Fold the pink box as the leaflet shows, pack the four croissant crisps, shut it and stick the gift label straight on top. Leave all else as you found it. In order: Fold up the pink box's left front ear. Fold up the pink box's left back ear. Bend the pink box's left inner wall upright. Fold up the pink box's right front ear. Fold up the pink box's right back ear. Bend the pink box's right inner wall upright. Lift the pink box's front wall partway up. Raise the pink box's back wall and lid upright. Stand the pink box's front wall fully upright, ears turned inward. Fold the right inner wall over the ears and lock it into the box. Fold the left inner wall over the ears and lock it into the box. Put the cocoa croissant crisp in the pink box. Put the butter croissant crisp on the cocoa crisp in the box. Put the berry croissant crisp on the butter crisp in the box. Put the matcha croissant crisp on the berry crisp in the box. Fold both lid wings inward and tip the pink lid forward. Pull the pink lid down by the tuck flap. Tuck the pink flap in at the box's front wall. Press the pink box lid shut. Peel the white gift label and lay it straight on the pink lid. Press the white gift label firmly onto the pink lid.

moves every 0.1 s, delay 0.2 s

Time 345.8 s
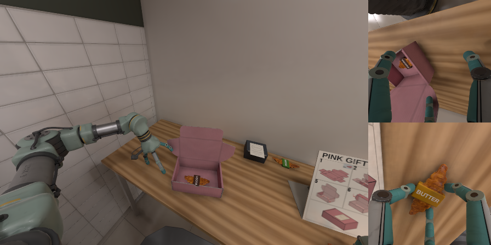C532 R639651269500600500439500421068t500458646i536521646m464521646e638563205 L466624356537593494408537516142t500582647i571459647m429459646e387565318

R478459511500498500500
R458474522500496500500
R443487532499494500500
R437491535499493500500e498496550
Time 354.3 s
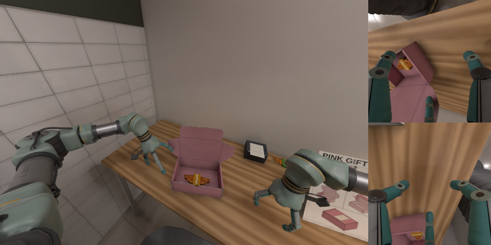C532 R579627301500600501421500438093t500445646i547527646m453527646e628558248 L466624356537593494409537516142t500582647i571459647m429459646e387565317

R558499462500519500500
R558499462500519499500
R558499462500519499500
R558500463500518499500
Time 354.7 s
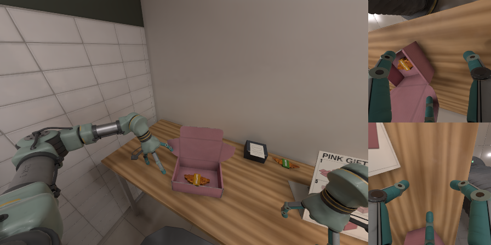C532 R600627287499600500409499459093t500445646i547527646m453527646e636558226 L466624356537593494408537516142t500582647i571459647m429459646e387565318

R558500463500518500500
R558500463500519500500
R558499462500519500500
R557499462500519500500
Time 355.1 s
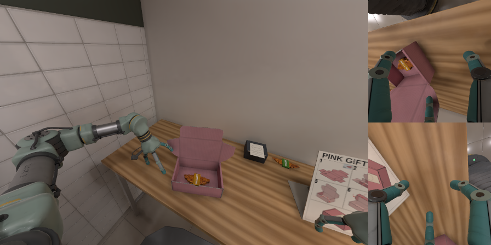C532 R617628276500600500403500477093t500445646i547527646m453527646e638558207 L466624356537593494408537516142t500582647i571459647m429459646e387566318

R557499463500518499500
R557499463499518499500
R557499463499518499500
R557499463500519500500
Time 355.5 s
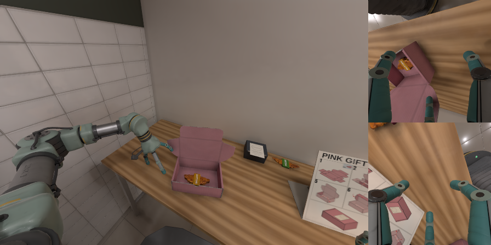C532 R639628262499600501400499501093t500445646i547527646m453527646e637559192 L466624356537593494408537516142t500582647i571459647m429459646e387566318

R557499462500519500500
R557499462500519499500
R557499463500518499500
R554499465500518499500
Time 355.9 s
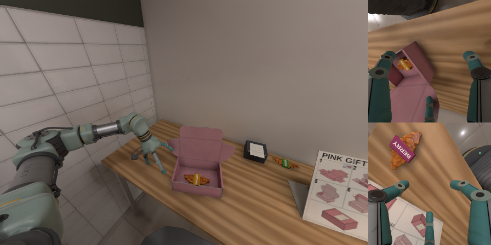C532 R659628250499600500403499523093t500445646i547527646m453527646e635559184 L466624356537593494408537516142t500582647i571459647m429459646e387566318

R538499475
R520499486500507499500
hold
hold
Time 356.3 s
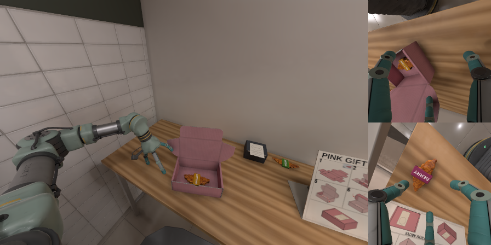C532 R677628238499600500409499542093t500445646i547527646m453527646e634559182 L466624356537593494408537516142t500582647i571459647m429459646e387566318

hold
hold
hold
R498498500
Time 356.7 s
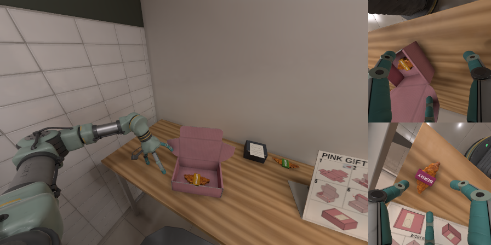C532 R678628237500600500410500544093t500445646i547527646m453527646e635559182 L466624356537593494408537516142t500582647i571459647m429459646e387566318

R497498501 L498500500
L497500500
hold
hold
hold
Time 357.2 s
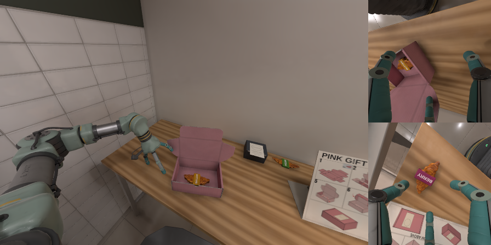C532 R678628237500600500410500544093t500445646i547527646m453527646e634559182 L466624356536593494408537516142t500582647i571459647m429459646e387566318

R504516497
R509533496
R510548495
R507550497500500500500
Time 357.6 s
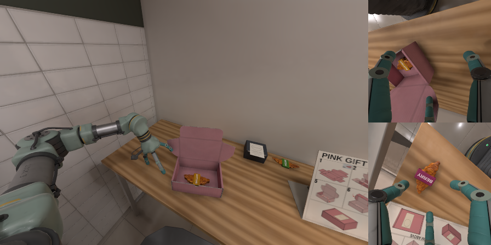C532 R679631237500600500410500544093t500445646i547527646m453527646e635559182 L466624356537593494408537516142t500582647i571459647m429459646e387566318

R502541498
R500530499
R499520499
R498516499
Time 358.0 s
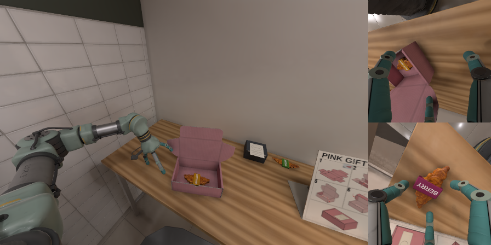C532 R681645236500600500410500544093t500445646i547527646m453527646e636562187 L466624356536593494408537516142t500582647i571459647m429459646e387566318

R498510499
R499505500
L499499500
Rt500505500i496498500m504498500
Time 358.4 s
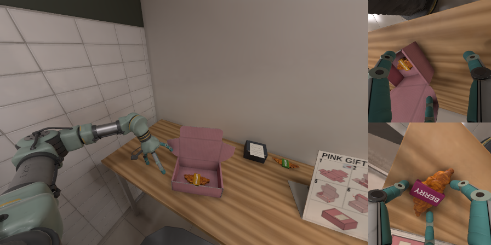C532 R681652236500600500410500544093t500445646i547527646m453527646e636564189 L466624356537593494408537516142t500582647i571459647m429459646e387566318

Rt500506500i495497500m505497500
hold
Rt500505500i495497500m505497500
Rt500505500i495497500m505497500
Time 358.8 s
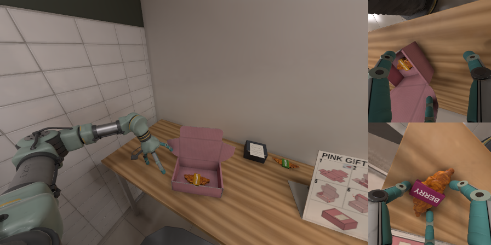C532 R681652236500600500410500544088t500449646i546527646m455526646e636565190 L466624356537593494408537516142t500582647i571459647m429459646e387566318

hold
Rt500499500i500500501m504497500
Rt500501500i498499500m502499500
Rt500505500i494496500m506497500
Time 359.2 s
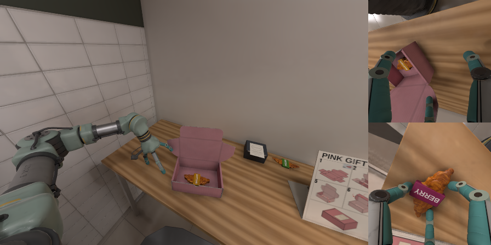C532 R681652236500600500410500544080t500453647i543525646m459524646e636565190 L466624356537593494408537516142t500582647i571459647m429459646e387566318

Rt500508499i492495499m506497499
Rm506496499
Rt500507499i492494499m506495499
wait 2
R499498499i494495500
R499496499
R499489499
R499479500
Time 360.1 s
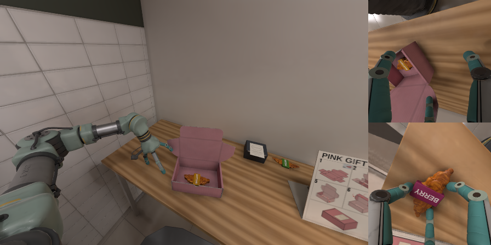C532 R681652236500600500410500544074t500455646i540524646m463522646e636565190 L466624356537593494408537516142t500582647i571459647m429459646e387566318

R499463500i496495499m503497500
R496453502500499500500
R480459511500494500500
R461474523500488500500
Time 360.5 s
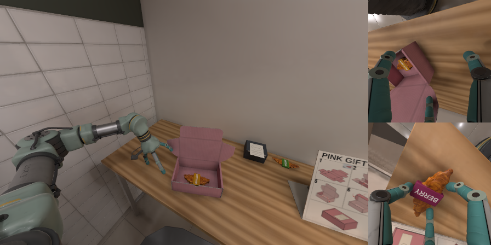C532 R681647236500600500410500544073t500455646i540523647m464521646e636563188 L466624356536593494408537516142t500582647i571459647m429459646e387566318

R446488532500483500500
R441493536500482500500
R440494536500481500500t500506499i496495499m502496499
R440494537500481501500
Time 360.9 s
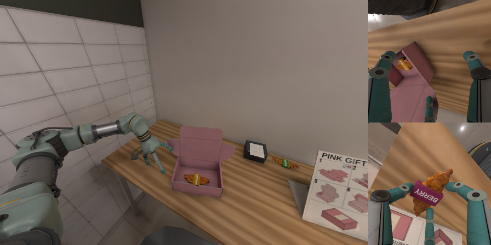C532 R669637244500600500405500531072t500455646i540523646m464521646e635560184 L466624356536593494408537516142t500582647i571459647m429459646e387566318

R439494536500481501500
R440494536500482501500e505501526
R440494536500482500500e506499531
R440494536500481500500
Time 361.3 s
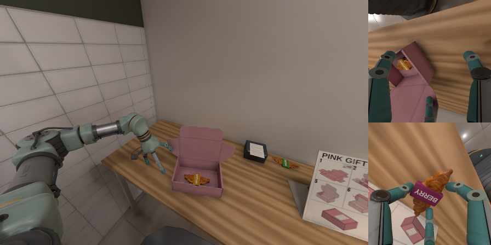C532 R649635256500600500400500510071t500455646i539522646m464520646e636561188 L466624356536593494408537516142t500582647i571459647m429459646e387566318

R440494536500481500500
R440493535500481501500i497495500m501498500
R440493535500482501500
R440494536501482501500
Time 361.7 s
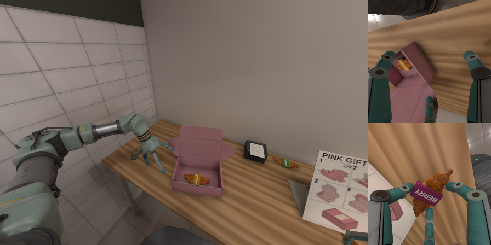C532 R629633269500600500401500488071t500456646i539522646m464520646e638561199 L466624356536593494408537516142t500582647i571459647m429459646e387565318

R440494536501482500500
R440494536500481500500
R440494535500481500500
R441494535500481500500
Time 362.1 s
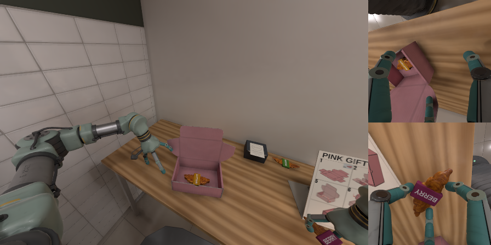C532 R612632280500600500405500470071t500456646i539521646m464520646e638562215 L466624356537593494408537516142t500582647i571459647m429459646e387565318

R441494535501482501500
R441494535501482501500e475497564
R441494536500481501500e471495564
R441494536500481500500e466495564
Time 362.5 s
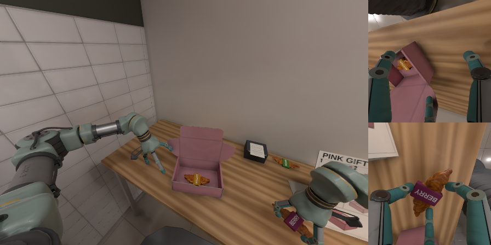C532 R592630292500600500414500450071t500456646i539521646m464520646e633562236 L466624356537593494408537516142t500582647i571459647m429459646e387565317

R441494535500481500500
R440494535501482500500
R441493535501482500500
R441494535501481500500
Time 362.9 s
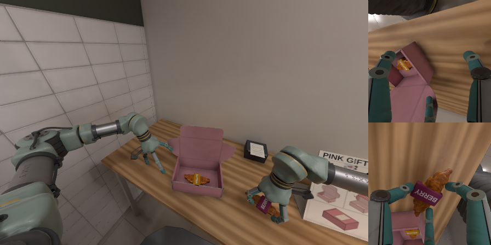C532 R570628306500600499429500430071t500456646i539521646m464520646e623560257 L466623356537593494408537516142t500582647i571459647m429459646e387565317

R441494535500481501500
R441494535500481501500
R441494535500482501500
R442494535501482500500
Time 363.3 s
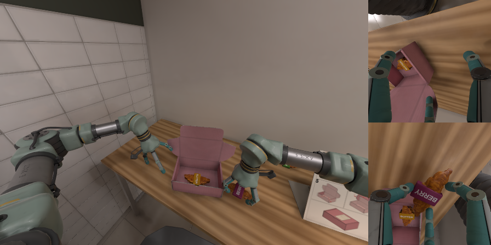C532 R550626319500600499445499416071t500456646i539521646m464520646e608559274 L466623356537593494408537516142t500582647i571459647m429459646e387565317

R442494535501482500500
R442494535501481500500
R441494535501481500500
R445494533501482500500
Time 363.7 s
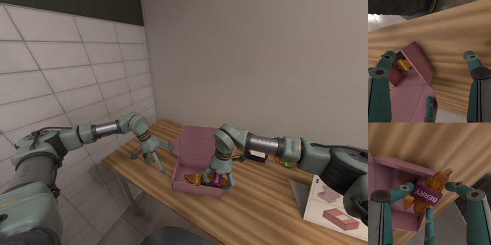C532 R530625331500600499465499407071t500456646i539521646m464520646e589557288 L466623356537593494408537516142t500582647i571459647m429459646e388565317

R461495522501488501500
R480496511
R495498502501498501500
hold
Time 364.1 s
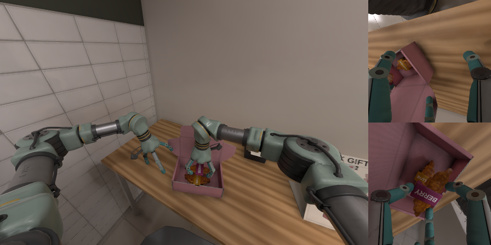C532 R514623341500600499483499402071t500456646i539521646m464520646e568555295 L466623355537593494409537516142t500582647i571459647m429459646e388565317

hold
R501499498
R500507500
R500521503
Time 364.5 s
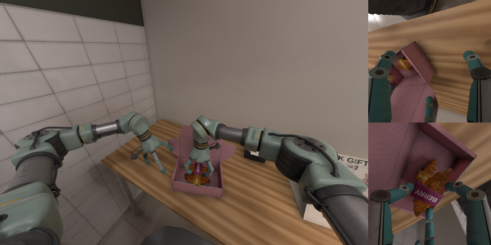C532 R513623342499600500484500401071t500456646i539521646m464520646e566555296 L466623356537593494408537516142t500582647i571459647m429459646e388565317

R501536505
R501544503
R501541501
R501530499i496497499m500497500
